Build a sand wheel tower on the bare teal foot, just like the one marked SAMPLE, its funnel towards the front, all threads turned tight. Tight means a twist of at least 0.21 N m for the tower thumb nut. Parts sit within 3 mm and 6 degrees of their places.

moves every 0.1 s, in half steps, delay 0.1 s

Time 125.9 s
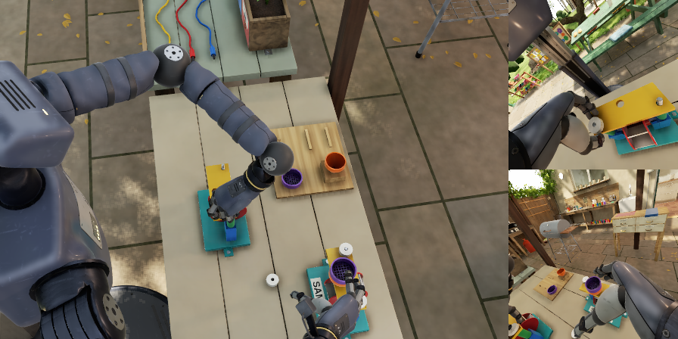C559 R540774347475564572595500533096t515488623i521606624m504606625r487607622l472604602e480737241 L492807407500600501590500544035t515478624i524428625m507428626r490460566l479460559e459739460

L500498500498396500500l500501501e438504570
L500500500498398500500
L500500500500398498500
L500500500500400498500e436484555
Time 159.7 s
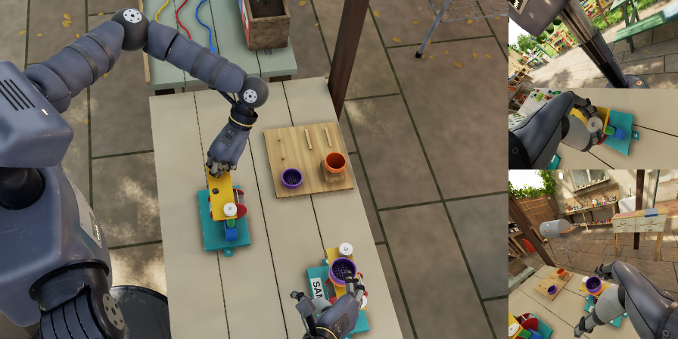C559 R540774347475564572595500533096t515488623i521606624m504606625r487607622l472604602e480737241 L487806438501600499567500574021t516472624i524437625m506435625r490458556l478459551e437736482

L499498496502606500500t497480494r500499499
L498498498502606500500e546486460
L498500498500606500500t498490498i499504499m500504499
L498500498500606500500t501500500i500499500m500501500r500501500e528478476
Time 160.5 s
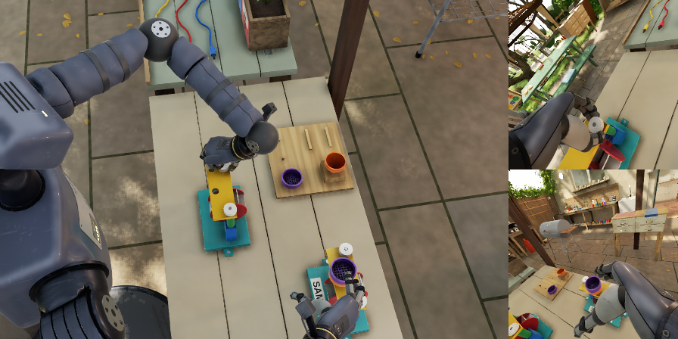C559 R540774347475564573595500533096t515488623i521606624m504606625r487607622l472604602e479737241 L487806437500600499596500471026t517475625i524434625m506433625r490458556l478459551e452731470

L500500502500396500500t499503500m500497500r500501503l500501503
L500500500500396500500r500501507l501503504e452510540
L500500500500396500500i499499500m501500500l501501506
L500500500500396500500l501500504e435504547
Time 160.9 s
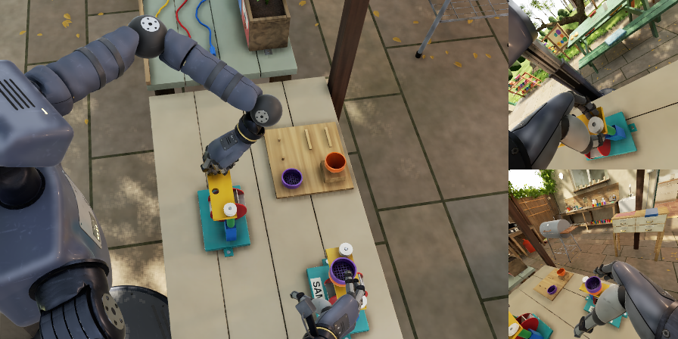C559 R540774347475564572595500533096t515488623i521606624m504606625r487607622l472604602e480737241 L487806437500600500589500546035t516478625i524428625m506429625r490460560l478460553e444734477

L500500500498396500500r500500502l500500502
L500498500498396500500r500500502l500500502e419496547
L498500500500396500500r500500502
L500500500500396500500r500500502
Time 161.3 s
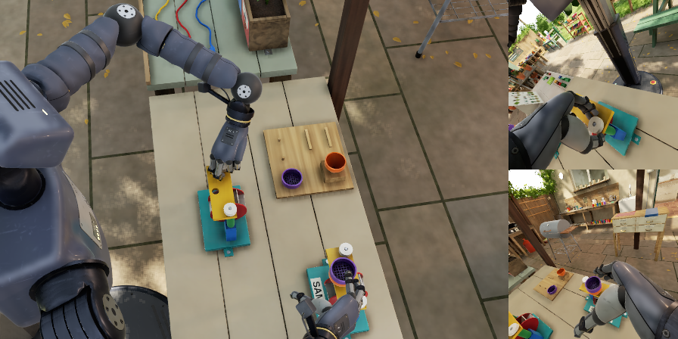C559 R540774347475564572595500533096t515488623i521606624m504606625r487607622l472604602e480737241 L487806437500600500531500595035t516478625i523428625m507429625r490460564l478461558e429735487

L500500498500400498500l501500501e425482530
L500500500500406498500
L500498500500416498500
L498498500500426500500
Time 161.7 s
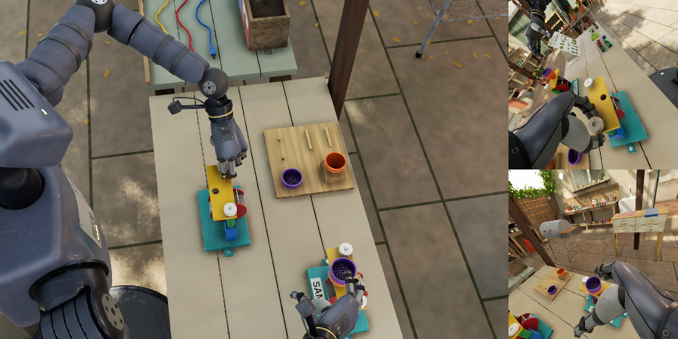C559 R540774347475564572594500533096t515488623i521606624m504606625r487607622l472604602e480737241 L487806438499600500458499591035t516478625i523428625m507429625r490460566l479461559e414732493

L498498498498434500500
L500500498498440500500
L500500498500438500500e482522501
L500500500500434500500
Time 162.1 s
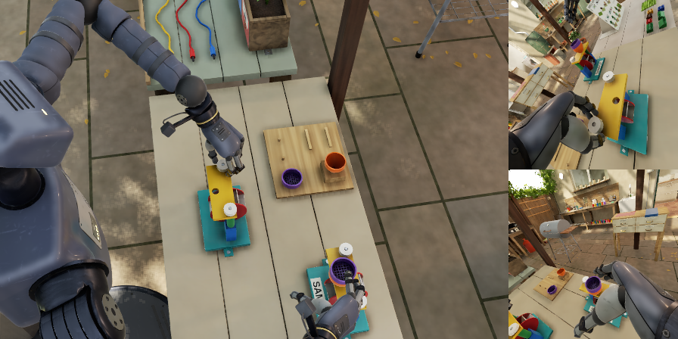C559 R540774347475564572595500533096t515488623i521606624m504606625r487607622l472604602e480737241 L487806437500600500419500559035t516478625i523428625m507429625r490460566l479461559e408729495

L500500502500426500500t499494499i500505500m500504500
L502500502500416500500
L504500501500406500500t500495500i500505500m500504500
L504498501502400500500t500497500i500505500m500505500
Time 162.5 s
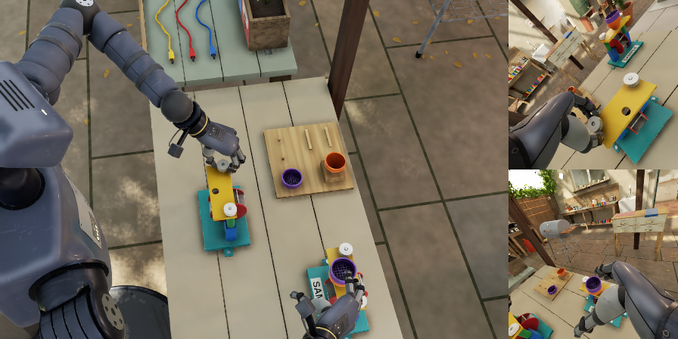C559 R540774347475564572595500533096t515488623i521606624m504606625r487607622l472604602e480737241 L487806437499600499400499509028t515474624i523432625m507431625r490460566l479461559e406737494

L502498500502436498500t501502500i500505500
L502500500502516498500t501499500i500501500m499500500e493486505
L500502500500576500500t501491498i500502499m500502499r500500499l500500499
L498500502500592500500t501483496i499505498m500505498r500500497l500500497
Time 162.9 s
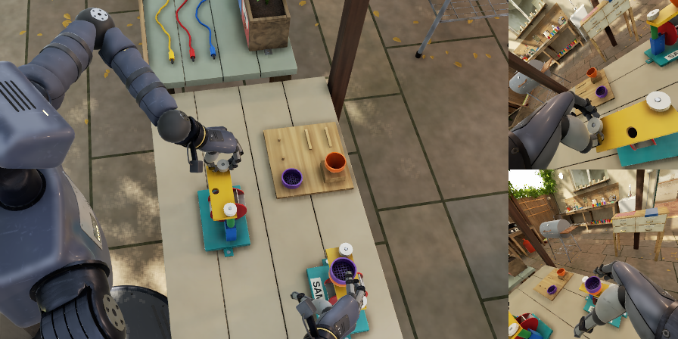C559 R541775347475564572595500533096t515488623i521606624m504606625r487607622l472604602e480737241 L488806437500600500404500473026t515476624i524436625m506435625r490460566l479461559e411742492

L498500502500586500500t501478494i499508498m500508497
L502500502500578500500t500481494i499509497m499509496r500500497l501500497
L502500502500570500500i499510497m499511496r500500497l501499498
L502500502498564500500l501499498
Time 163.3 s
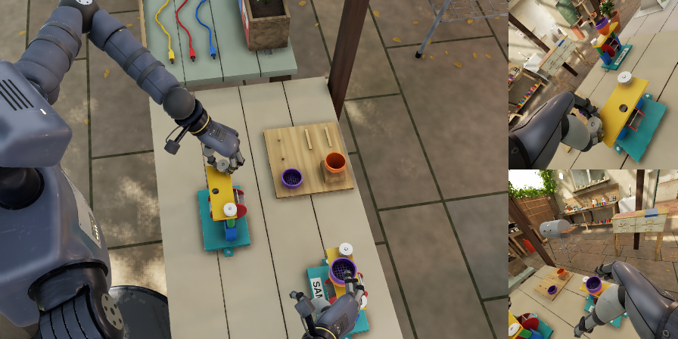C559 R540774347475564572595500533096t515488623i521606624m504606625r487607622l472604602e480737241 L487806437499600500406499535022t517472624i524436625m506434625r490460563l479461556e406734495

L504500503498562500500m500510497r500500497l500500498
L504500503500560498500
L504500503500562498500m500509497r500499497l500500498
L504500501498572500500
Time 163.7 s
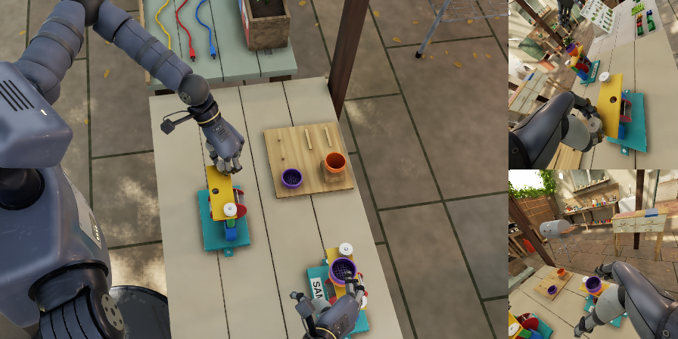C559 R540774347475564572595500533096t515488623i521606624m504606625r487607622l472604602e480737241 L487806437500600500432500573021t517472624i524437625m506435625r490460560l479460554e409730495

L504500501498584500500e540532486
L502500500498594500500t499481494r500499498l500499499
L502500500500602500500
L502500498500606500500e584510463
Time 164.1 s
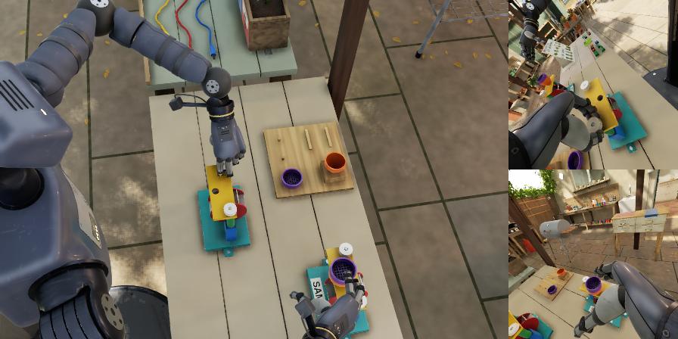C559 R540774347475564572595500533096t515488623i521606624m504606625r487607622l472604602e480737241 L486806437500600500484500599021t517472624i524437625m506435625r490459557l479460552e417735492

L502498498498606500500m500509496r499499499l500499499
L502498498498606500500
L503500496500606500500e584492449
L501498496500608500500e580478449
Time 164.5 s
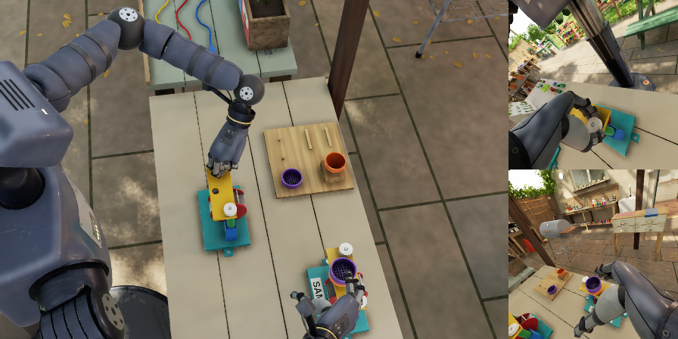C559 R540774347475564572595500533096t515488623i521606624m504606625r487607622l472604602e480737241 L486806438500600500558500582021t517472624i524437625m506435625r490458556l478458551e434737483

L501498496500608500500
L501498496500606500500e550484459
L501498496500606500500t499484496i499506498m500507497r500499500
L499498496500606502500t499494499i499502499m500503499e535480469
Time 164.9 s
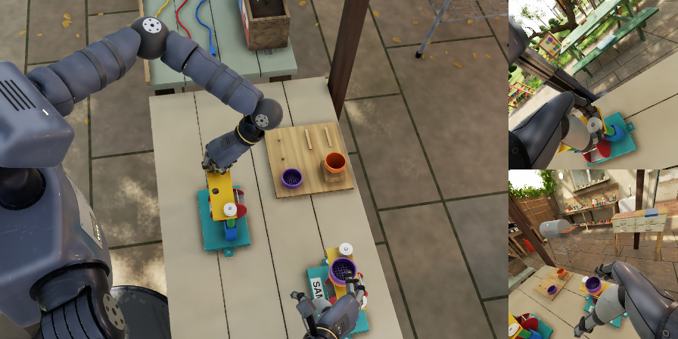C559 R540774347475564572595500533096t515488623i521606624m504606625r487607622l472604602e480737241 L487807438501600500598499517021t517472624i524437625m506435625r490458556l478458551e448734474

L499498496500602502500t500501500i500499500m500499500r500501500e528468476
L498498498500568502500t500502500i500498500m500498500r500501500
Lt499503500i500497500m500497500
L498500498500506500500t499503500i500496500m500496500
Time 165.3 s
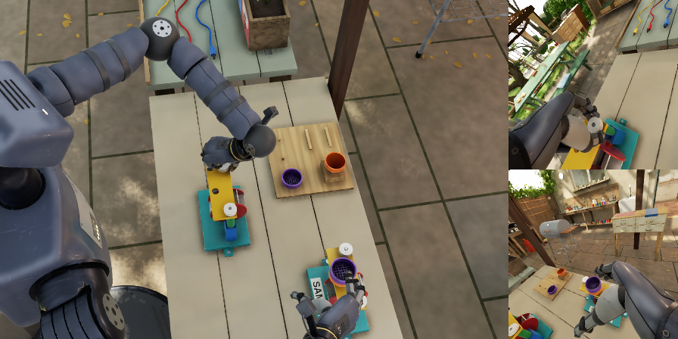C559 R540774347475564572595500533096t515488623i521606624m504606625r487607622l472604602e480737241 L487806438500600500588500453025t518475624i524435625m506434625r490458556l478458551e453729470

Lt498503499i500495500m500496500r500502502l500501501
Lt498502499i500495500m500497500r500501506l501502505
L500500500500496500500t498501500m500498500r500501506l500501504
L500500500500460500500l500501503e495504505
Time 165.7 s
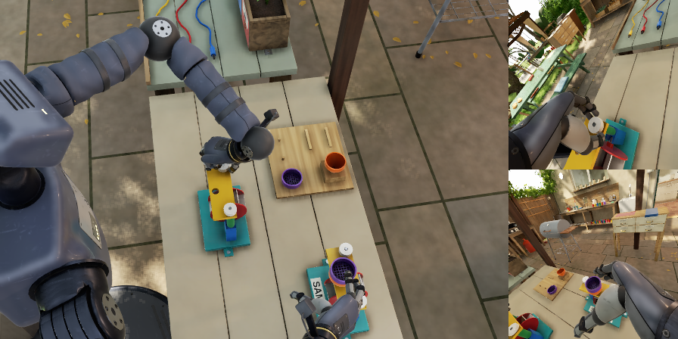C559 R540774347475564572595500533096t515488623i521606624m504606625r487607622l472604602e480737241 L487806438500600500587499450034t517478624i524430625m507430625r490460558l478460553e453729469

L500500500500420500500r500500502l501502503
L500498500500400502500r500500502l501501503e477518521
L500500500498396502500r500500502
L498500500498396500500r500500502l500500502e456512538
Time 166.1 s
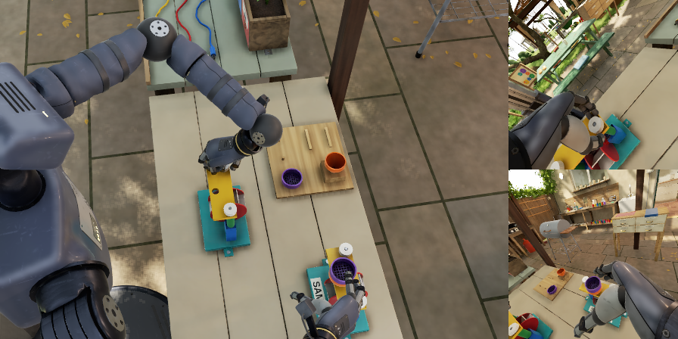C559 R540774347475564572595500533096t515488623i521606624m504606625r487607622l472604602e479737241 L487806437500600500600500497036t516479624i524428625m507429625r490460563l479462557e451731472

L498500500500396500500r500500502
L500500500500396500500l500500501
L500500500500396500500e430504549
L500500500500398500500
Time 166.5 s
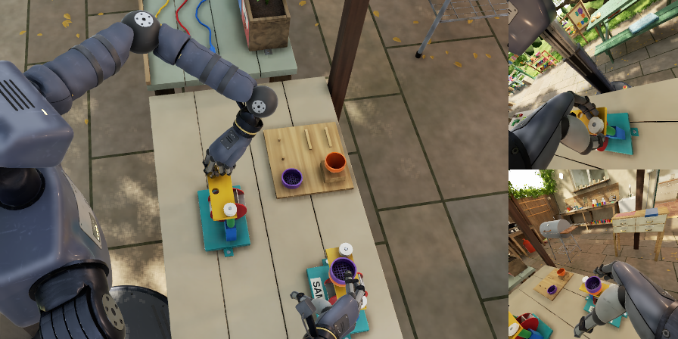C559 R540774347475564572595500533096t515488623i521606624m504606625r487607622l472604602e480737241 L487806437500600500573500568036t516479624i524428625m507429625r490460566l478462559e440734480

L500498500498398498500e419496545
L498500498498396498500
L498500500500396500500e420480535
L500500500500402500500
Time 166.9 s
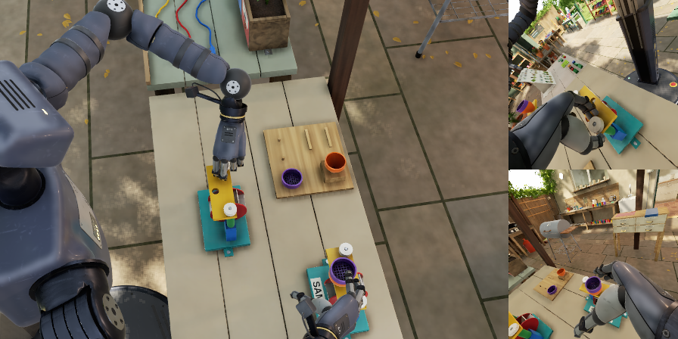C559 R540774347475564572595500533096t515488623i521606624m504606625r487607622l472604602e480737241 L487806437500600500504500600036t516479624i524428625m507429625r490460566l478461559e423733490

L502498500500408498500
L500500498500422498500
L498500498498434500500
L498500498498440500500e479492505
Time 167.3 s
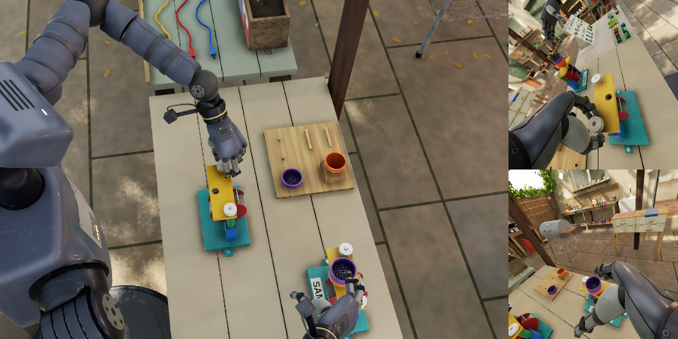C559 R540774347475564572594500533096t515488623i521606624m504606625r487607622l472604602e480737241 L487807438500600500441500581036t516479624i524428625m507429625r490460566l478461559e411728494

L500498498500442500500e479514503
L500500500500440500500e478534501
L500500502500434500500t499499500e480548497
L500500502500424500500t499491500i500508500m500504500
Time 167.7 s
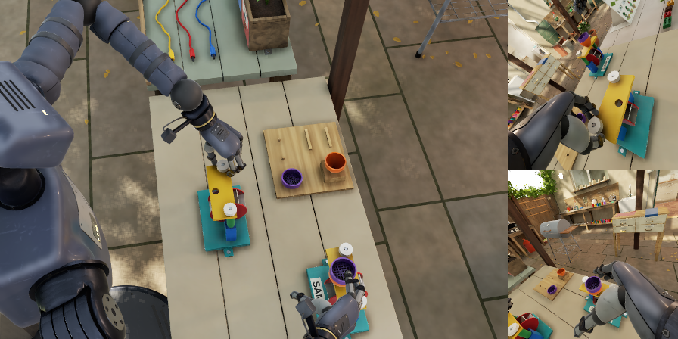C559 R540774347475564572595500533096t515488623i521606624m504606625r487607622l472604602e480737241 L487806437500600500412500547036t516479624i524428625m507429625r490460566l478461559e407730495

L502500502500414500500t500493500i500509500
L504498501500404500500i500504500m500504500
L504498501500398500500t500501500i499499500m500504500e560548474
L502500502502450498500t501496499i499502500m500501500
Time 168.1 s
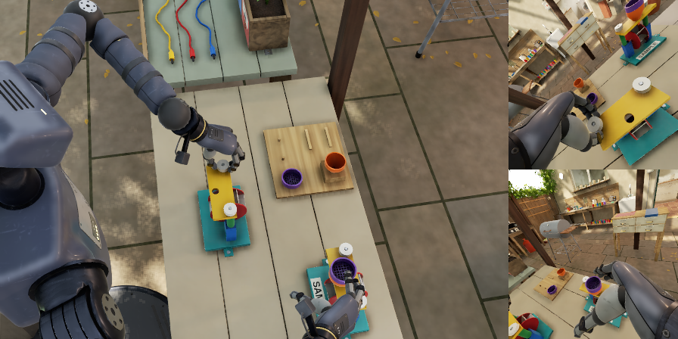C559 R540774347475564572595500533096t515488623i521606624m504606625r487607622l472604602e480737241 L487806437499600499401499487026t515473625i525434625m507432625r490460566l478461559e408741493

L502500500502532500500t502488497i499506499m500503499r500500498l501499498
L500500500502582500500t502481495i499509498m499506497r500500497
L498500502500594500500t501480494i499508498m499508497l501499497e461450519
L500500502498586500500t499481494r500500497
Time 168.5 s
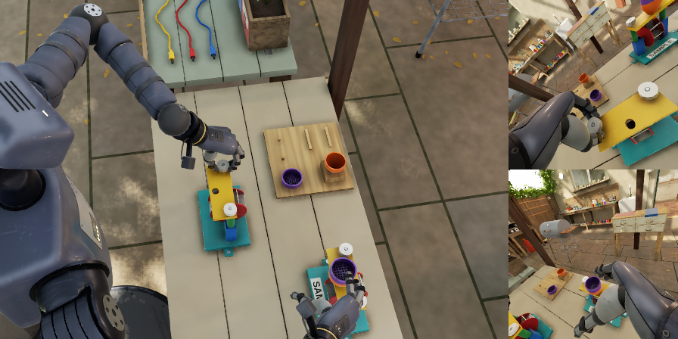C559 R540774347475564572594500533096t515488623i521606624m504606625r487607622l472604602e480737241 L487806437499600500400499492022t517472624i524436625m506434625r490460564l479461558e408741493

L502500502498576500500i499508497m500508497r500500497l500500498
L504500503498568498500t498483495l500500498
L504500503500564498500r500500497l500500498
L504498503500562498500l500499498
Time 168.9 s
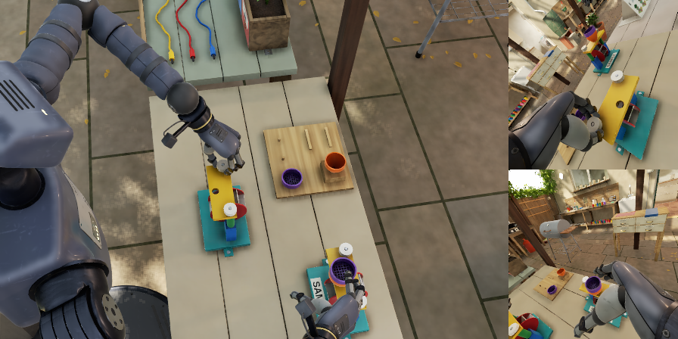C559 R540774347475564572595500533096t515488623i521606624m504606625r487607622l472604602e480737241 L487807437499600500412499548021t517471624i524437625m506434624r490460561l479460555e406732495

L504500503498562500500
L506500501498566500500t497483494r500499498l500499498
L504498501498576500500e536532487
L504498499498586498500
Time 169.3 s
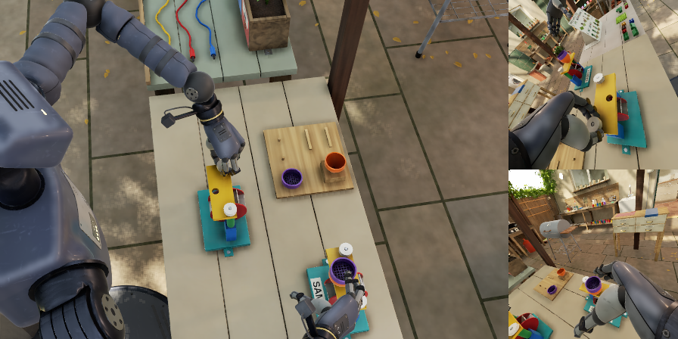C559 R540774347475564572595500533096t515488623i521606624m504606625r487607622l472604602e480737241 L486807437499600500444499583021t517471624i524437625m506434624r490460558l478459553e411731494

L504500499498596498500r500499498l500499499
L504498499500604500500
L505498497500606500500e590508460
L505498497498606500500t497483495r499498499
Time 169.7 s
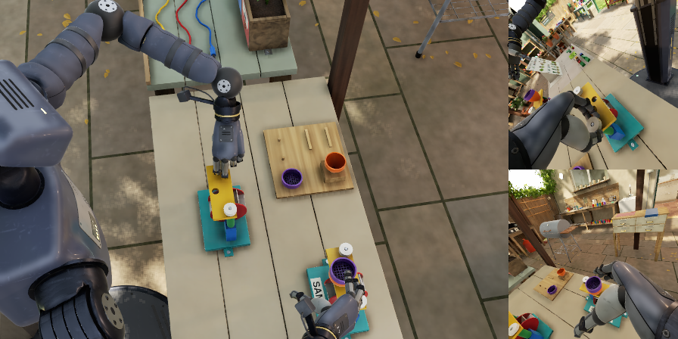C559 R540774347475564572595500533096t515488623i521606624m504606625r487607622l472604602e480737241 L486807438500600500509500600021t516471624i524437624m506434624r490458556l478458551e423737489

L503498496498606500500e586498452
L503498494500606500500e580484451
L501498494500606500500
L501498494500606500500e561484454
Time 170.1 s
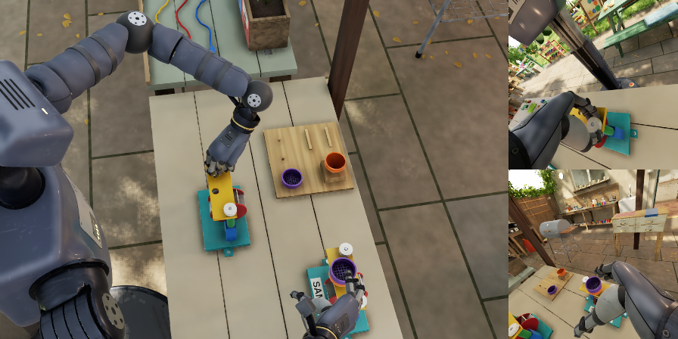C559 R540774347475564572595500533096t515488623i521606624m504606625r487607622l472604602e480737241 L487807438500600500576500565021t515472624i524437624m506434624r489457556l478458551e440736480

L501498494500608500500
L499498494500608502500t498488497i499504499m500505499e542480463
L499498496500606502500t499497500i500501500m500501500
L497498495500580502500t500501500i500499500m500499500e528464476
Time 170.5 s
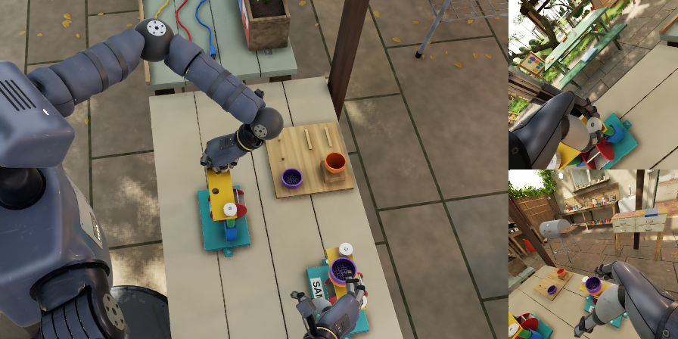C559 R540774347475564572595500533096t515488623i521606624m504606625r487607622l472604602e480737241 L487807438501600500600499492022t515472624i524437624m506434624r489457556l478458551e450733472

L497498495500504502500t500502500i500498500m500497500e511472492
L497500495500432500500t499503500i500497500m500496500e493496509
L498500498498400500500i500497500
L500500500498396500500i500498500m500499500
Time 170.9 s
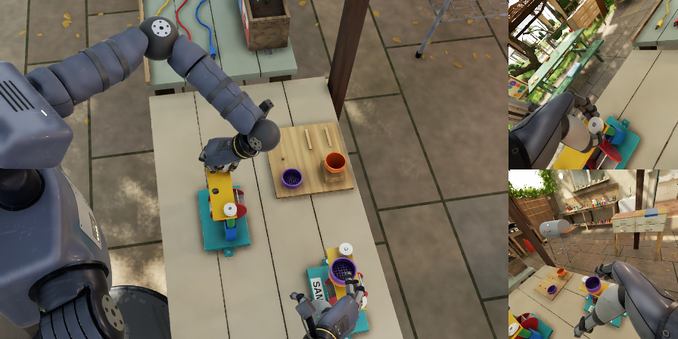C559 R540775347475564573595500533096t515488623i521606624m504606625r487607622l472604602e479737241 L486807437500600500599500483028t516476625i524434625m506431624r489457556l478458551e452729470

L502500502498396500500t500501499
L500500500500396500500
L500498498500394500500i500498500r500501502l500501501
L500498498498396500500t500501500i500497500m500499500r501504504l501502505e428504548
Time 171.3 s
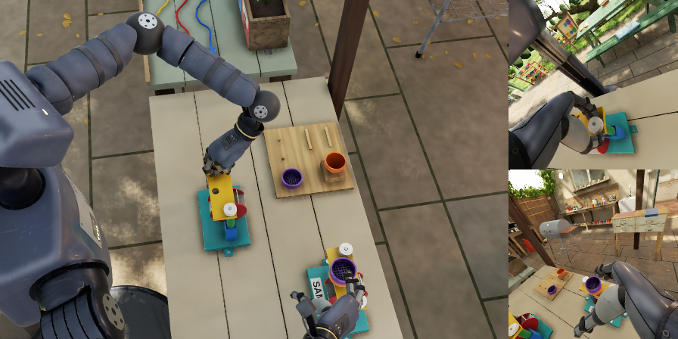C559 R540774347475564572595500533096t515488623i521606624m504606625r487607622l472604602e480737241 L487807437500600500582500557031t516477624i524432625m506430624r489457556l478458551e443734479

L500500500498396500500m500498501r500501505l500501503
L500500502500396500500r500501503e417492545
L500500500500396500500i500499501r500500502l500500502
L502498500500398498500r500500502e421482533
